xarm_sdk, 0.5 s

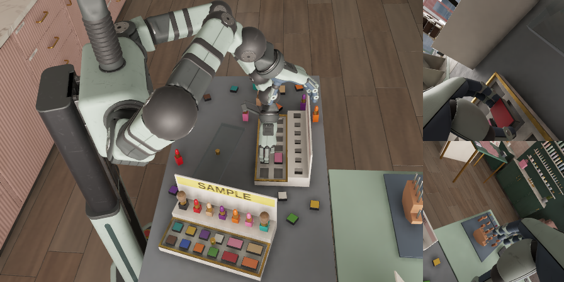R 462 -189 449, 0 0 -100, 100 0 0, 81, tips 13 -10 103, 18 89 104, 3 90 105, -11 90 102. L 444 -1 47, 0 0 -100, 28 96 0, 39, tips 13 -12 104, 20 -64 105, 6 -64 105, -8 -36 47. Base. Camera 217 -915 1120, 4 69 -72, 98 -17 -10
right.set_servo_cartesian([461.9, -188.6, 449.1, -179.9, -0.1, 90.0])
right.set_gripper_position(850)
right.move_thumb(12.5, -10.3, 103.3)
right.move_index(17.8, 89.0, 104.3)
right.move_middle(3.3, 89.6, 105.3)
right.move_ring(-10.6, 89.9, 102.2)
left.set_servo_cartesian([444.3, -0.8, 46.8, -179.8, 0.1, 163.5])
left.set_gripper_position(416)
left.move_thumb(12.5, -12.2, 104.3)
left.move_index(20.3, -64.4, 105.3)
left.move_middle(5.8, -64.2, 105.1)
left.move_ring(-8.4, -35.7, 46.7)
base.move(0.0, 0.0, 0.0)

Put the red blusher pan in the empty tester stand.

right.set_servo_cartesian([461.9, -188.7, 449.0, -180.0, 0.0, 90.0])
left.set_servo_cartesian([443.5, -1.6, 40.9, -179.5, -0.9, 162.7])
left.set_gripper_position(259)
left.move_thumb(13.8, -24.5, 102.7)
left.move_index(19.8, -58.5, 104.5)
left.move_middle(5.5, -57.0, 103.4)
left.move_ring(-8.3, -36.7, 46.7)
base.move(-0.2, 0.1, 0.0)
